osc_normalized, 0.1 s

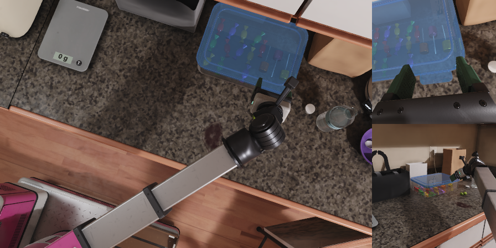R 521 850 104, 0 79 -62, 100 0 0, 73. Camera 366 541 1043, -5 14 -99, 95 32 0

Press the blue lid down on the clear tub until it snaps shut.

[-0.046, 0.054, 0.057, 0.000, 0.000, 0.000, 0.30]
